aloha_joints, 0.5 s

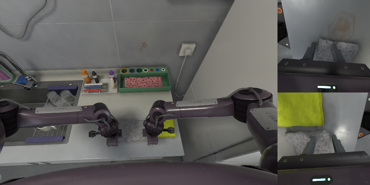R joints 57 28 -105 98 -60 -36 64, 333 -77 22, 7 0 -100, -100 -1 -7, 45. L joints 57 35 -105 101 -58 -36 60, 335 114 22, 6 0 -100, 100 1 6, 44. Torso joints 869. Base. Camera 127 -3 768, 56 -3 -83, -5 -100 0
[0.998, 0.606, -1.832, 1.761, -1.010, -0.621, 1.050, 0.40, 1.000, 0.490, -1.835, 1.712, -1.045, -0.628, 1.113, 0.41, 0.869, 0.000, 0.000, 0.000]

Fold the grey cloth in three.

[0.987, 0.600, -1.838, 1.739, -0.984, -0.622, 1.027, 0.40, 0.989, 0.483, -1.841, 1.687, -1.025, -0.625, 1.095, 0.41, 0.869, 0.000, 0.000, 0.000]
